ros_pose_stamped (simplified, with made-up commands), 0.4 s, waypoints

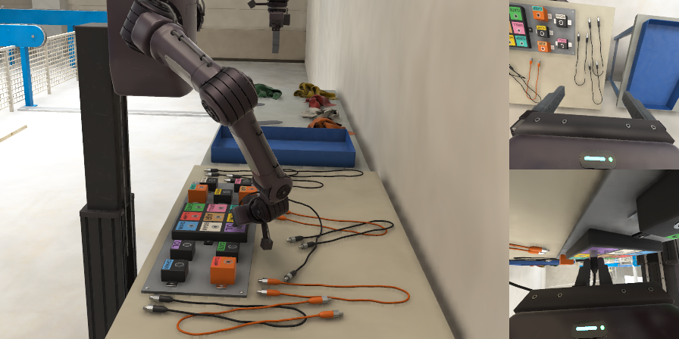R 274 -76 56, -41 76 -51, -87 -50 -4, 14. L 343 511 454, 0 0 -100, 0 100 0, 110. Base. Camera 385 -1541 670, -5 95 -31, 100 6 2
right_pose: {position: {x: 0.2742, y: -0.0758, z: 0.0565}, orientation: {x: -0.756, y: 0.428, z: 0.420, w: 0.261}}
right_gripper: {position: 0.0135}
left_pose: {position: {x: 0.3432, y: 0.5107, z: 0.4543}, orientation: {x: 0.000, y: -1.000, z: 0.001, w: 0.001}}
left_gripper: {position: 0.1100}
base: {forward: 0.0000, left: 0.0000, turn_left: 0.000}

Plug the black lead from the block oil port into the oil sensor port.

right_pose: {position: {x: 0.2740, y: -0.0780, z: 0.0569}, orientation: {x: -0.757, y: 0.428, z: 0.420, w: 0.260}}
right_gripper: {position: 0.0285}
left_pose: {position: {x: 0.3436, y: 0.5108, z: 0.4539}, orientation: {x: 0.000, y: -1.000, z: 0.001, w: 0.001}}
base: {forward: 0.0001, left: -0.0001, turn_left: 0.000}
